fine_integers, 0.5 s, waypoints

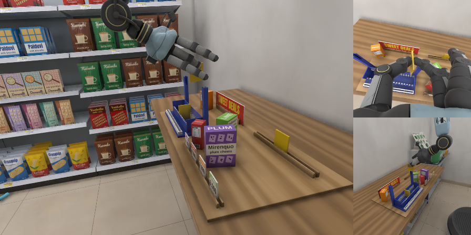R 690 151 1048, 80 -18 -57, -18 -98 5, 0, tips 0 -11 175, 30 97 176, 0 10 177, -30 95 177. Camera 303 -426 1126, 44 83 -36, 87 -49 -7
68954,15112,104817,26609,-2095,13904,0,0,-1054,17492,3034,9693,17585,0,1017,17708,-3034,9460,17655

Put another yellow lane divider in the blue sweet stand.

67073,17899,96317,25629,-4411,13327,0,0,807,16521,3034,9665,17598,0,-1842,16109,-3034,9431,17668
